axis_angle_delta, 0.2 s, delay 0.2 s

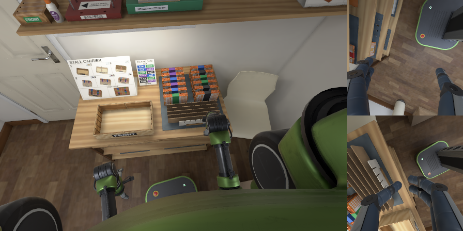R 355 -281 224, 0 0 -100, -90 43 0, 13, tips 0 -16 145, 12 14 146, -12 14 146. L 222 235 86, 17 2 -98, -98 -10 -17, 126, tips 0 75 145, 12 -74 147, -12 -74 147. Base. Head -15 62. Camera 91 -19 1003, 45 -12 -88, -26 -97 0

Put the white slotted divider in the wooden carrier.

right position: 0.1 0.0 -0.1; gripper: 1.4; thumb: 0.0 0.0 0.0; index: 0.0 0.0 0.0; middle: 0.0 0.0 0.0
left position: 0.1 0.0 0.0
base: 4.6 -8.7 10.3
